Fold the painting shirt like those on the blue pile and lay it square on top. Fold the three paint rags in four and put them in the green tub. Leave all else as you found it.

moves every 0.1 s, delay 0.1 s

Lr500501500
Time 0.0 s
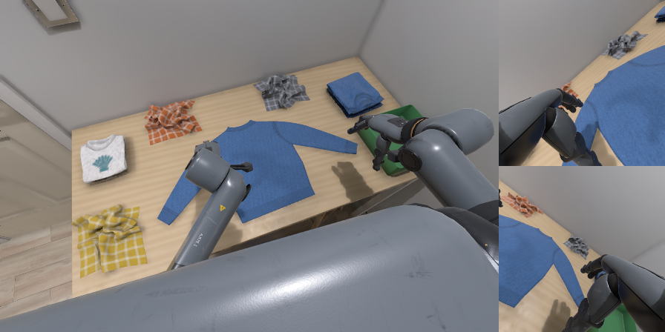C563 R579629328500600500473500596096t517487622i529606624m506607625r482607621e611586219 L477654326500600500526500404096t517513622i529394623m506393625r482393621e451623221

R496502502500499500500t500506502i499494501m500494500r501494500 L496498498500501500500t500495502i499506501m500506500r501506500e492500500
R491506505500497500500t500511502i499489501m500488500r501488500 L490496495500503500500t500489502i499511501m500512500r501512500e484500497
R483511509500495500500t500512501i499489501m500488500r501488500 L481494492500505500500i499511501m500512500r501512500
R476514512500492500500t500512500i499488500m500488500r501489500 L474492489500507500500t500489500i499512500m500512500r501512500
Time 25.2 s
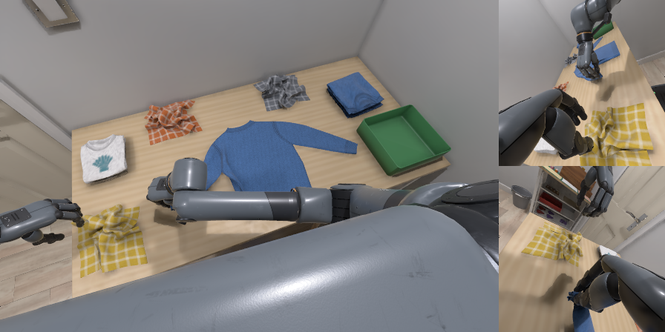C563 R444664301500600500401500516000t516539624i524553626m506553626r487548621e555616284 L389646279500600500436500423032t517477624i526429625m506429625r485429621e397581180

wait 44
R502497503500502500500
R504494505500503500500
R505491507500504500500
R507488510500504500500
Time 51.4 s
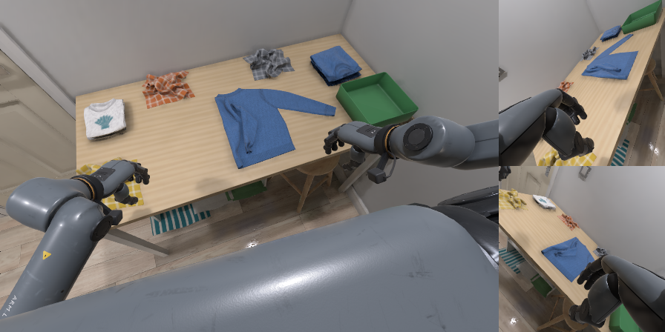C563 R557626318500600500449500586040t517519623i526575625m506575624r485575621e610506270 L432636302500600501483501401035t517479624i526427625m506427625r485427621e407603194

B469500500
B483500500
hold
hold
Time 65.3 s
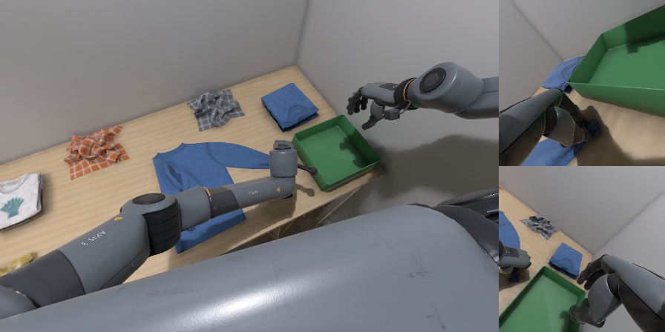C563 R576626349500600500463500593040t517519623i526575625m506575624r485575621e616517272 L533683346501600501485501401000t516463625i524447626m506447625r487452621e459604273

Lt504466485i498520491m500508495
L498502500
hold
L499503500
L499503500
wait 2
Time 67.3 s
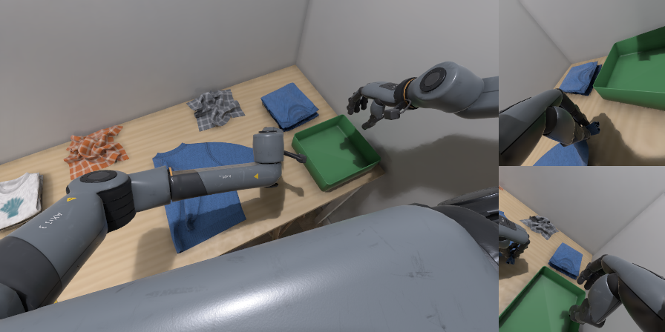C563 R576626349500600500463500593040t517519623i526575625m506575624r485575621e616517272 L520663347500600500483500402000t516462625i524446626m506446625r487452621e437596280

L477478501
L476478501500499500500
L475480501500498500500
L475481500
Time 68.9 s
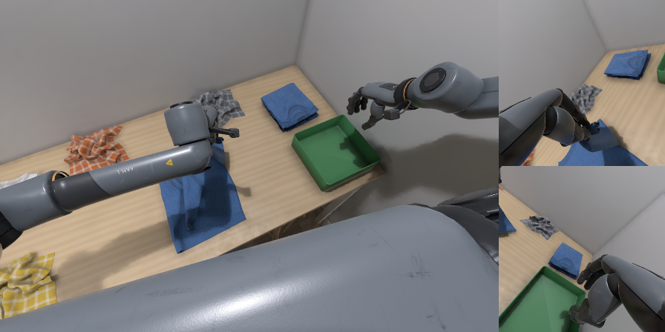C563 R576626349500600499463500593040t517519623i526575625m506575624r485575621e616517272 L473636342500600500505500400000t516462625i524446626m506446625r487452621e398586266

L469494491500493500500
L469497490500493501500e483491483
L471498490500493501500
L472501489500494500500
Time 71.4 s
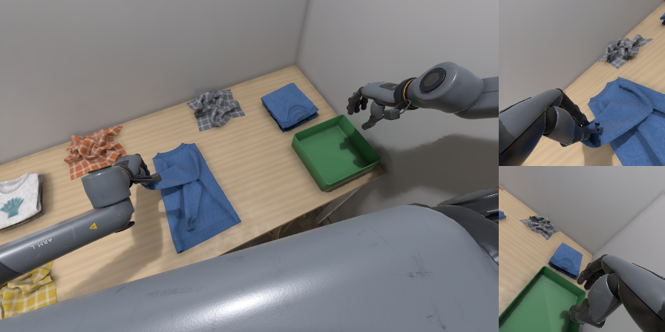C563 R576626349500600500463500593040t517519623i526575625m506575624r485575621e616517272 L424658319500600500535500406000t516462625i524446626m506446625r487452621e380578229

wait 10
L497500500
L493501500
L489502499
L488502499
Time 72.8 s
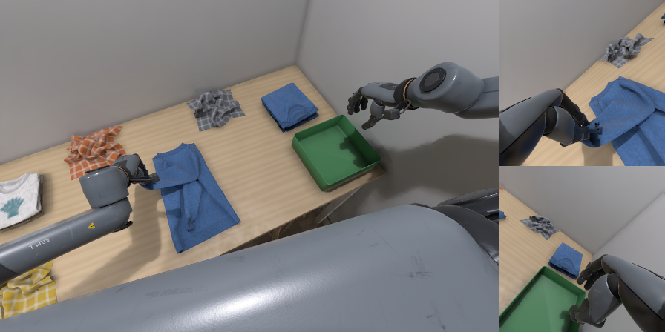C563 R576626349500600500463500593040t517519623i526575625m506575624r485575621e616517272 L422658319500600500535500406000t516462625i524446626m506446625r487452621e380578229

L487502499
L487502499
L487502499
L488502500
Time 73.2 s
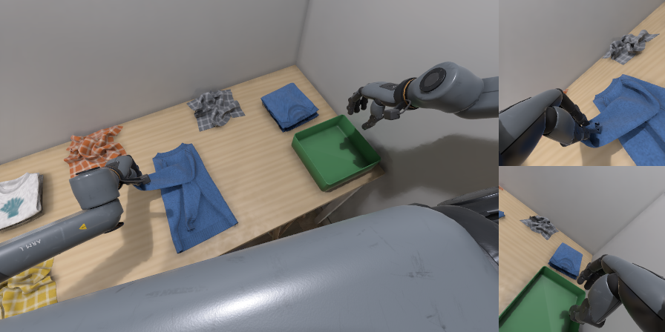C563 R576626349500600500463500593040t517519623i526575625m506575624r485575621e616517272 L417659319500600500535500406000t516462625i524446626m506446625r487452621e379575227

L489502500
L491501500
L495501499e498495500
hold
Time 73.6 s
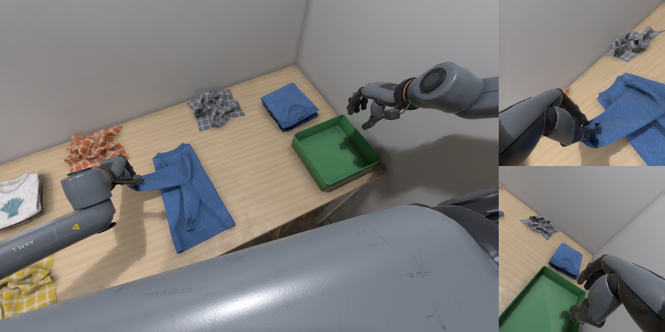C563 R576626349500600500463500593040t517519623i526575625m506575624r485575621e616517272 L412660319500600500535500406000t516462625i524446626m506446625r487452621e378574226

hold
hold
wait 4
L502497500500502500500
L505495499500504500500
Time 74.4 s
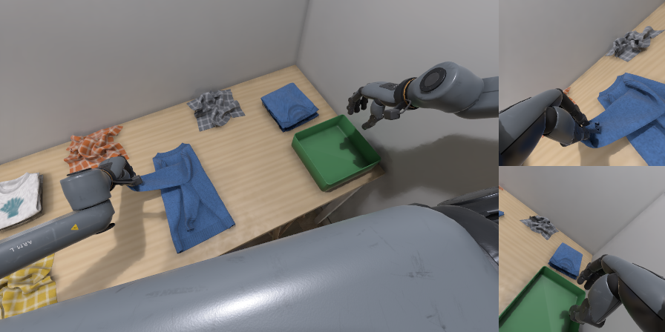C563 R576626349500600500463500593040t517519623i526575625m506575624r485575621e616517272 L413660319500600500534500406000t516462625i524446626m506446625r487452621e378572226

L508493498500505500500
L511491497500506500500
L513489496500508500500
L516488496500510499500
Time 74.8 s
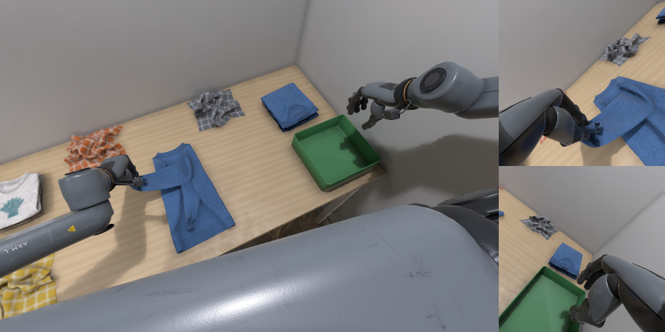C563 R576626349500600500463500593040t517519623i526575625m506575624r485575621e616517272 L417656317500600500525500403000t516462625i524446626m506446625r487452621e377570225

L518489495500511499500
L519490495500511500500
L520492494500512500500
L520495494500512500500
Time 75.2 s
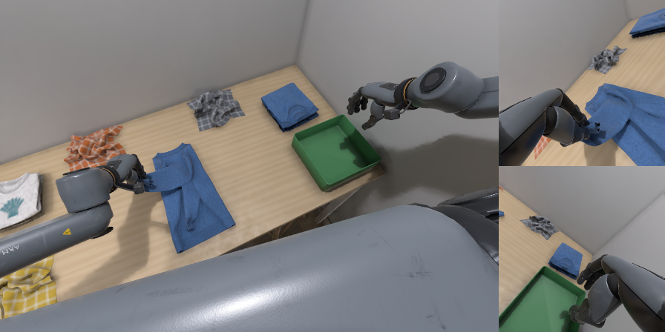C563 R576626349500600500463500593040t517519623i526575625m506575624r485575621e616517272 L424652316500600500511500401000t516462625i524446626m506446625r487452621e376568225

L520498494500512500500
L521500494500512499500
L522502494500512499500
L522503494500512500500
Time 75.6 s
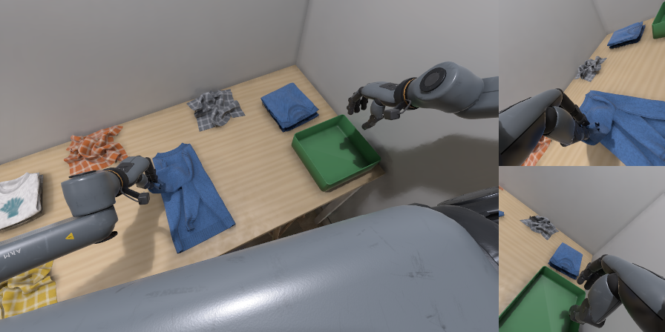C563 R576626349500600500463500593040t517519623i526575625m506575624r485575621e616517272 L434652313500600500491500400000t516462625i524446626m506446625r487452621e377568226

L523504493500512500500e501503507
L522505493500512499500
L522506493500512499500
L521506493500512500500
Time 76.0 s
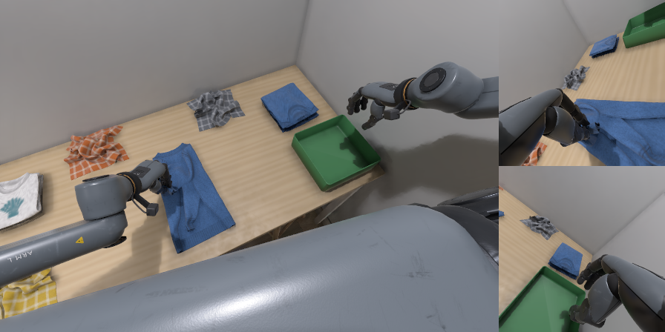C563 R576626349500600500463500593040t517519623i526575625m506575624r485575621e616517272 L444654310500600500473500404000t516462625i524446626m506446625r487452621e377570229

L521506493500512500500
L520507492500512500500
L519508492500512500500
L519509491500512499500
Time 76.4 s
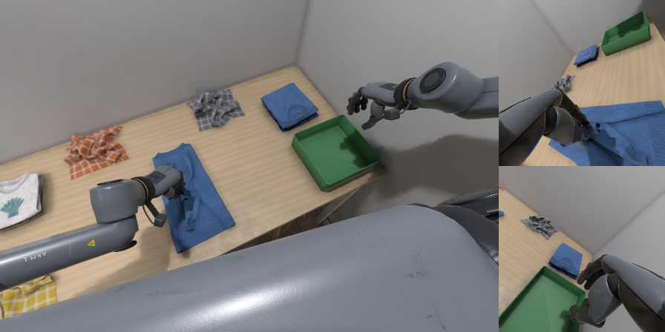C563 R576626349500600500463500593040t517519623i526575625m506575624r485575621e616517272 L453657306500600500456500410000t516462625i524446626m506446625r487452621e378573232

L519511491500512499500
L518514491500513500500
L518516491500513500500
L517517492500512500500
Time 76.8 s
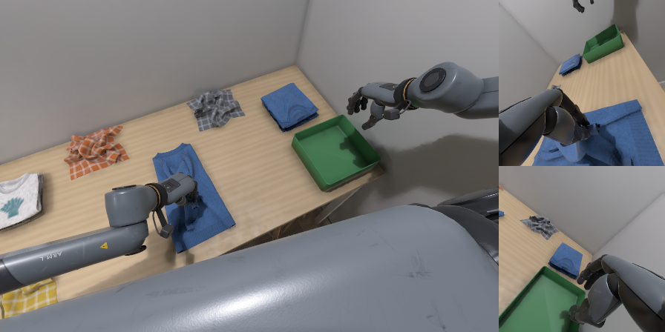C563 R576626349500600500463500593040t517519623i526575625m506575624r485575621e616517272 L460662303500600500442500419000t516462625i524446626m506446625r487452621e380576234

L516518491500511500500
L514519491500511500500
L513519492500511499500
L511518493500510499500
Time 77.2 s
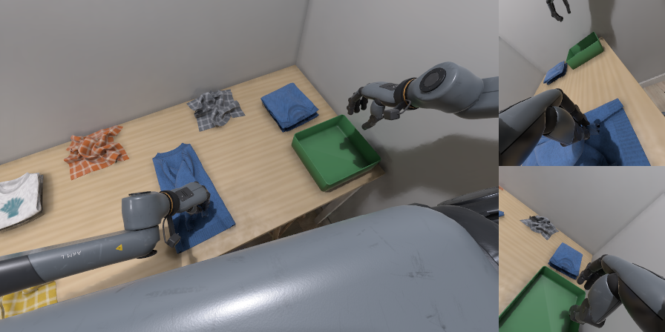C563 R576626349500600500463500593040t517519623i526575625m506575624r485575621e616517272 L466670299500600500429500430000t516462625i524446626m506446625r487452621e382581238

L509518493500508500500
L507517494500507500500
L505514495500505500500
L504510497500503500500
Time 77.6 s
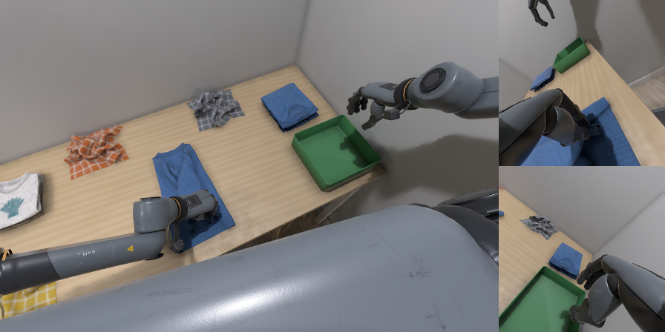C563 R576626349500600500463500593040t517519623i526575625m506575624r485575621e616517272 L470678297500600500421500439000t516462625i524446626m506446625r487452621e385584242

L502505498500502500500
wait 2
L500500500
Lt505469486i498520492
Lt503479491i499511495m500503497r499494500
Lt501501498i501493500m500490499r499485501
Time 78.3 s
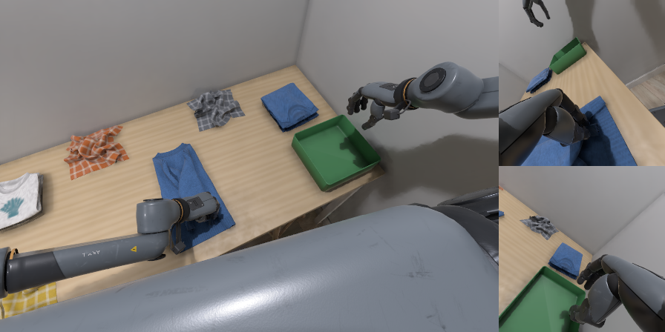C563 R576626349500600500463500593040t517519623i526575625m506575624r485575621e616517272 L471680296500600500419500441000t516462625i524447626m506446625r487452621e386586242

Lt501517499i502483499m500484500r498477500
Lt501521500i502483500m500487500
Lt500518500i501485499m500488500r499491499
Lt500507500i501493499m500494500r499494500
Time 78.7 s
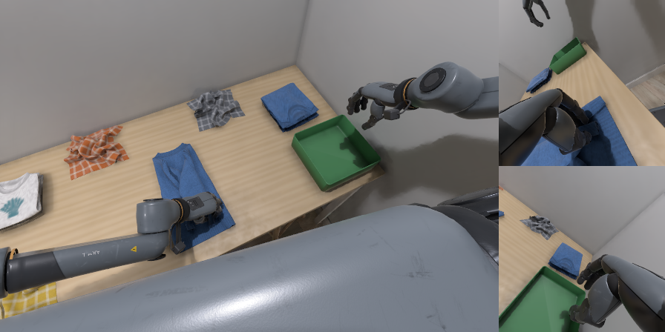C563 R576626349500600500463500593040t517519623i526575625m506575624r485575621e616517272 L471680296500600500419500441029t517477624i526431625m506431624r485431621e386586242

Li500498499m500497500r500497500
hold
Lt500499500
hold
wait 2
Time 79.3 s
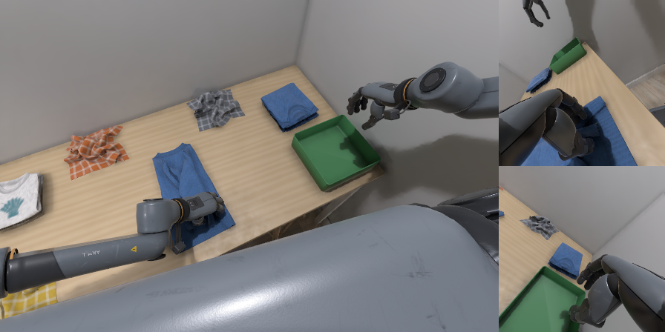C563 R576626349500600500463500593040t517519623i526575625m506575624r485575621e616517272 L471680296500600500419500441036t517479624i526427624m506427624r485427621e386586243

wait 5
R493502502501499500500t500505500i500495500m500496500r500494500e501503500 L500495500t500495500i500504500m500504500r500505500e499494504
R485504504501498500500e502506505 L500488500
R477507506500497499500i500495500m500496500e502511511 L499482501i500504500m500504500
R470509508500495500500t500504500i500496500m500496500r500498500e505520512 L499478500t500494499m500501500
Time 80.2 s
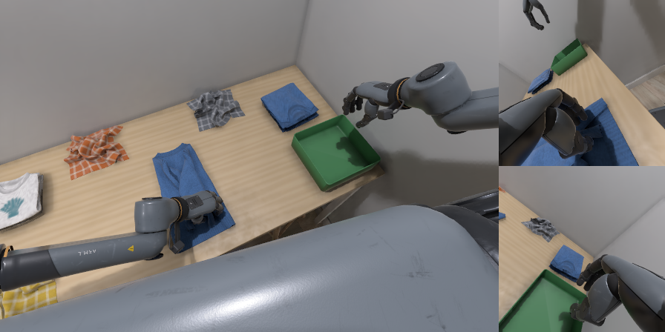C563 R571628351500600500461500592031t517523623i526570625m506571624r485569621e617519274 L471675296500600500419500441028t517475624i526431624m506431624r486432621e384582244

R466510509501495500500t500505499i500496499m500499500 L498478501t500499500m500501500
R467509509501496500500t499500500i500499500m500499500e519558498 L497480501500499500500t500495499i500502500m500501500
R465510508500496499500t500504500i500497500m500499500e516568500 L495482502500496500500t501490498i500506499m500503500
R455511509500494500500t501511498i499493499m500496499e506572510 L492483506500491500500t500502500i500500501m500501500
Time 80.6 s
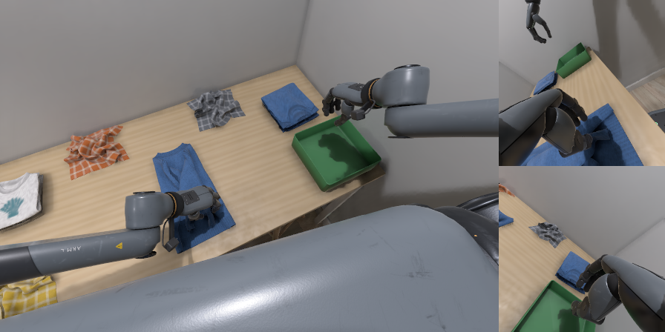C563 R559631354500600500456500590026t517526623i525568624m506570624r485569621e622533275 L470667296500600500420501440023t517471623i525432624m506432624r486432621e382577244

R450512510500492500500t500501500i500499500m500499500 L486485510500488500500i500498500
R449513510500492499500t500497500i500503500 L481487513500487500500
R449511509501493499500 L476487516499487500500i500499500
R450511507501493500500t500496501 L473488518499487500500
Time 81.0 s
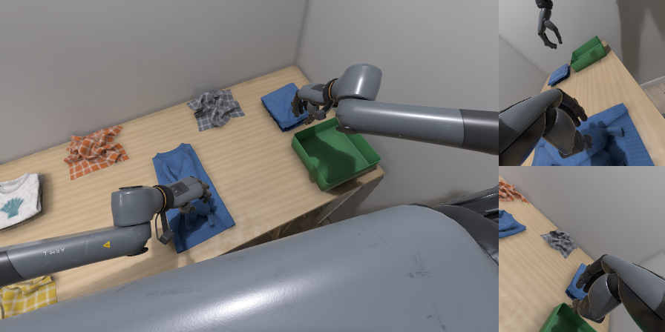C563 R538636358500600499446501584023t517528623i525567624m506568624r485569621e620561282 L463661301500600500432501427025t517474623i525432624m506432624r486432621e380574239

R451510507501493500500 L472489520500487500500
R451510507501493500500 L471490522500487501500
R451509506500494500500 L470492524500487501500
R451509505500494501500 L470494524500487500500
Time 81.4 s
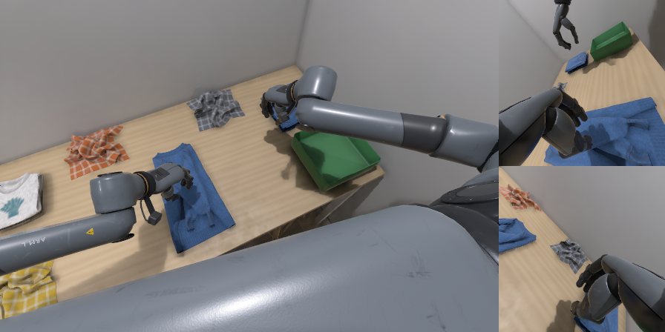C563 R517641361501600500438500578026t517525624i525568624m506568624r485569621e609579292 L451656310500600500448500415025t517474623i525432625m506432624r486432621e378569237

R450509505501494501500e466520522 L471495524501487500500
R451509504501495500500e464517521 L474495524501487500500
R451508503500496500500e462515519 L477497523500488500500
R451508503500495500500 L478498524500489501500
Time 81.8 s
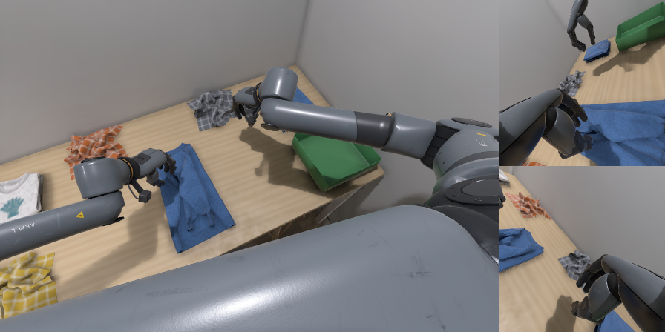C563 R493645363500600500432500573026t517525624i525568624m506568624r485569621e590589304 L438654322500600500467500406025t517474623i525432625m506432624r486432621e377567237

R451508503501495500500 L478498524500489501500
R450508502501495501500 L478498525500489500500
R450507501501495501500 L479498525500489500500
R451507500501495500500 L479498526501489500500e503501512
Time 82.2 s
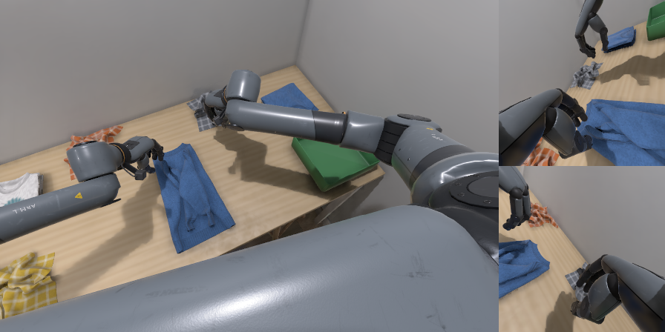C563 R472649364500600500426500567026t517525624i525568624m506568624r485569621e571594310 L428653332500600500483500401025t517474623i525432625m506432624r486432621e378568240

R452506500500496500500 L479499525501489500500
R454506500500496501500 L481499525500490501500
R458505500501496501500 L483499524500491501500
R464505499501496500500e466496504 L486499521500492500500
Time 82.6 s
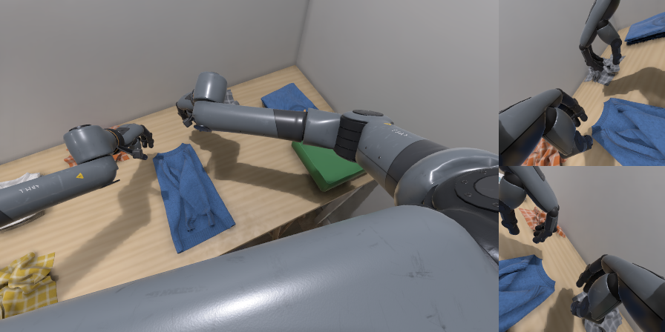C563 R452652364500600500422500562026t517525624i525568624m506568624r485569621e553594312 L420653343500600500498500400025t517474623i525432625m506432624r486432621e380569246

R471503499e472495503 L488500517500494500500
R478502499500498501500 L492499513501496500500
R487501499 L495499508501497501500
R495500499 L498499503
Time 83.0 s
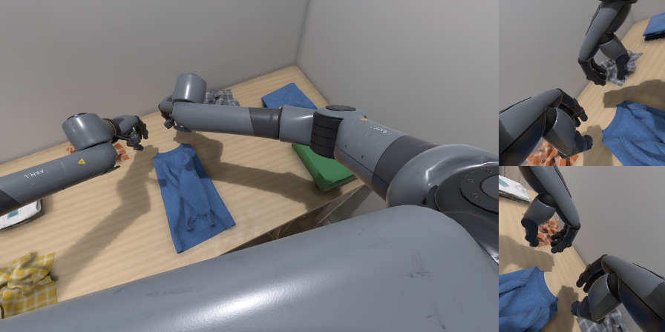C563 R442653363500600500420500560026t517525624i525568624m506568624r485569621e543592313 L416653349500600500506500400025t517474623i525432625m506432624r486432621e381570249

hold
L500500500500500500500
hold
hold
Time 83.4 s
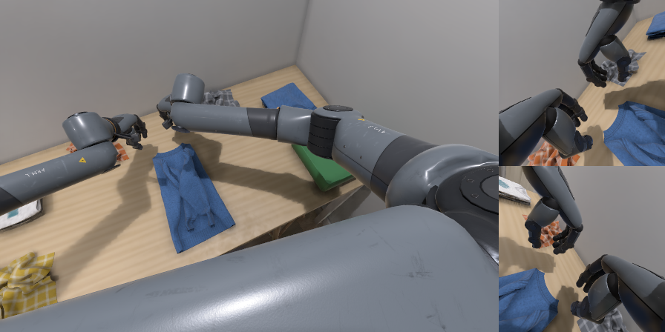C563 R442653363500600500420500560026t517525624i525568624m506568624r485569621e543592313 L416653350500600500506500400025t517474623i525432625m506432624r486432621e381570249

R500502500 L500502499
R500508500e499507500 L500507499e500506500
R500516500e500516500 L501515500e500514501
R500523500e500522500 L500523500e500522501
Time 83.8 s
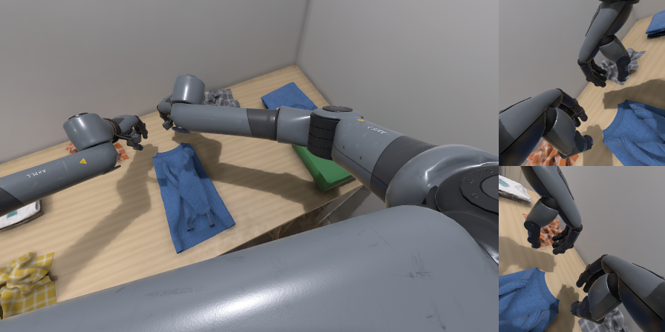C563 R441653363500600500420500560026t517525624i525568624m506568624r485569621e543591313 L416653349500600500506500400025t517474623i525432625m506432624r486432621e381569249

R500527501e499524499 L500527501e501526500
R500525501e499523499 L500526500e501525500
R500522500e500522500 L500522500e500522500
R500521499e500522500 L500521500e500522500
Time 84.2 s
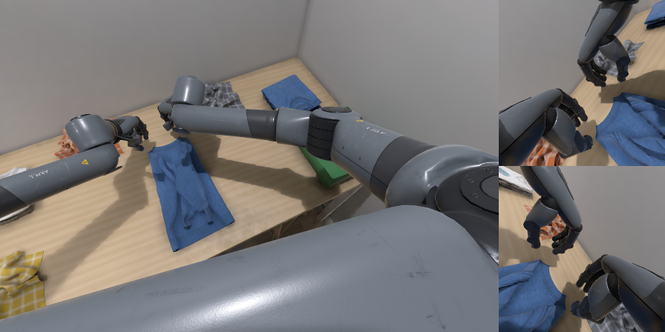C563 R442654363500600500420500560026t517525624i525568624m506568624r485569621e542592312 L416654349500600500506500400025t517474623i525432625m506432624r486432621e382571249

R501521499e500522500 L500521500e500522500
R500519500e501520500 L500518500e499519500
R500513500e502517502 L500512500e498514499
hold
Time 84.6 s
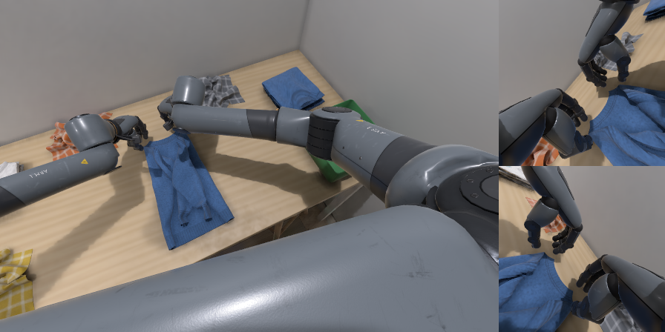C563 R442654363500600500420500560026t517525624i525568624m506568624r485569621e543591312 L416654349500600500506500400025t517474623i525432625m506432624r486432621e382570249

hold
hold
hold
hold
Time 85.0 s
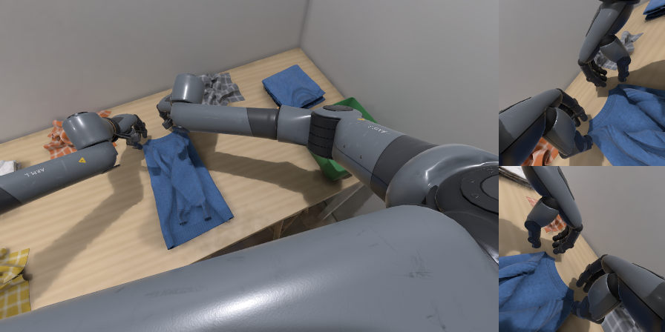C563 R441653363500600500420500560026t517525624i525568624m506568624r485569621e543592313 L416652350500600500506500400025t517474623i525432625m506432624r486432621e381570249

R501504499 L501505500
R502507497 L502509500
R503509495 L503511499
R503509495 L503511499
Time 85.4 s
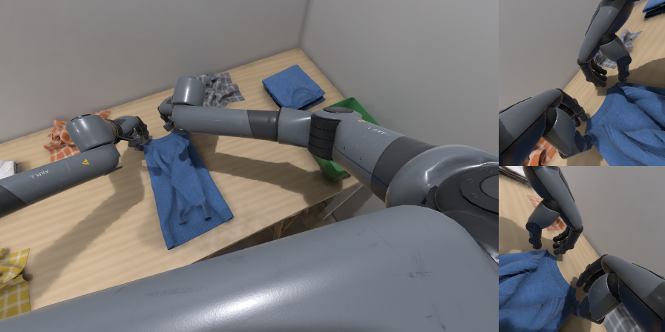C563 R442655362500600500420500560026t517525624i525568624m506568624r485569621e543593313 L416655349500600500506500400025t517474623i525432625m506432624r486432621e382571250

R503509496 L503510500
R503508497 L502509500
R502505498 L501506500
hold
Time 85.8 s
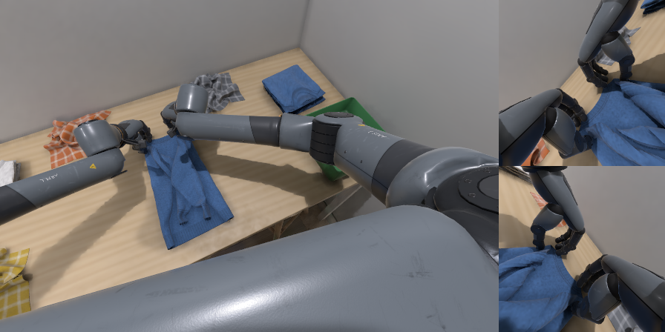C563 R443658361500600500420500560026t517525624i525568624m506568624r485569621e544595311 L417659349500600500506500400026t517474623i525432625m506432624r486432621e383575250

hold
Lt500500501
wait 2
L500501500
R500502500
R500503500 L500502500
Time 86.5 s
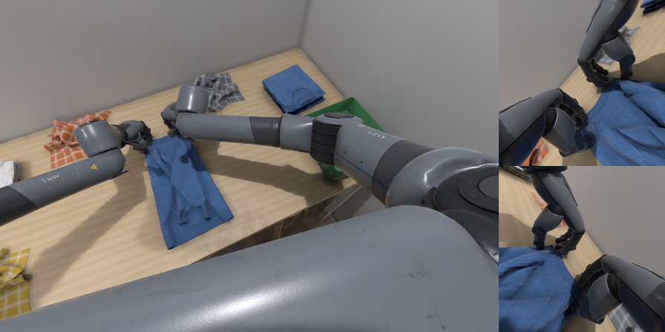C563 R443658361500600500420500560026t517525624i525568624m506568624r485569621e544595311 L417660349500600500506500400026t517475624i525432625m506432624r486432621e383575250

R500503500 L500502500
R500503500 L500502500t500500499
R500503500 L500503500
R500503500
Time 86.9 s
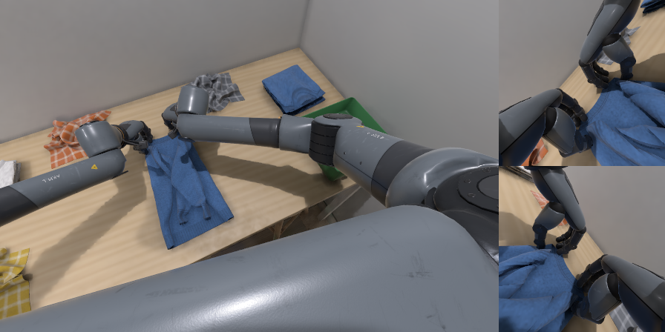C563 R443660361500600500420500560026t517525624i525568624m506568624r485569621e544595311 L417660350500600500506500400026t517475623i525432625m506432624r486432621e383575250

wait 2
Rt500503500i500499500m500498500r500497500 Lt500498500i500502500m500502500r500503500
R501503499t500506500i500496500m500496500r501494500 L500503498t500496500i500505500m500504500r500506500
R502503499m500496500 L500503497m500504500
R503503499t501506500i500496500m500496500r501494500 L500503497t500496500i500505500m500504500r501506500
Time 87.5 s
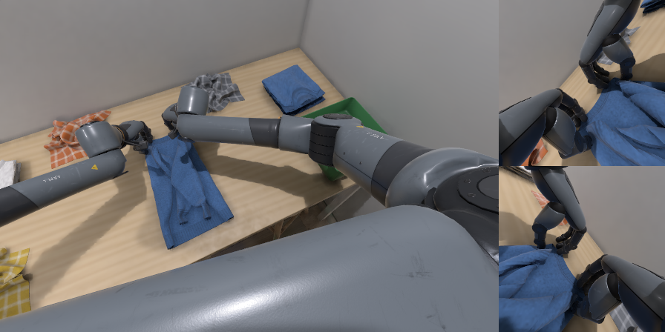C563 R443660361500600500420500560024t516527624i525567624m506567624r486566621e544595311 L417660349500600500506500400024t516474623i525434625m506434624r486435621e383575250

R502503499t501505500i500496500m500496500r501494500 L500503497t501496500i499505500m500504500r501506500
R502503499t500505500i500496500m500496500r501494500 L500503497i499505500m500504500r501506500
R503504499t500505500i500496500m500496500r501494500 L500504496t501497500i499506500m500505500r501506500
R503504499t501506500i500496500m500495500r501494499 L500504496t500496500i499506499m500505500r501506500
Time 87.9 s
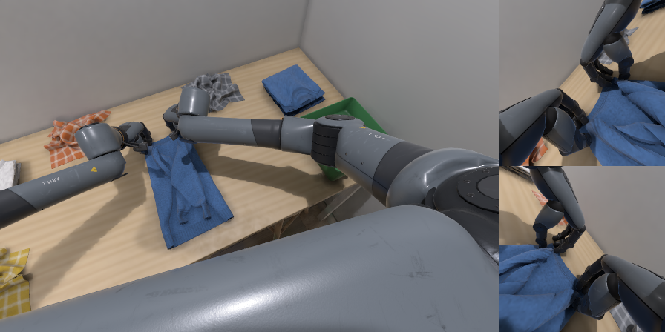C563 R444660360500600500420500560012t516532624i525561625m506561624r486558621e545596311 L417660348500600501506501400013t517469623i525440625m506440624r487443621e383575249

R503504499t501506500i500496500m500495500r501494499 L500504496i499506499m500505500r501506500
R503504499t501506500i500495500m500495500r501494500 L500504496t500497501i499506500m500505500r501506499
R504504499t500507499i500495500m500494499 L499504496t500496500m500505500r500505499
R503504499t500507499i500495500m500494499r500496500 L499504496t500495500i499507499m500506499
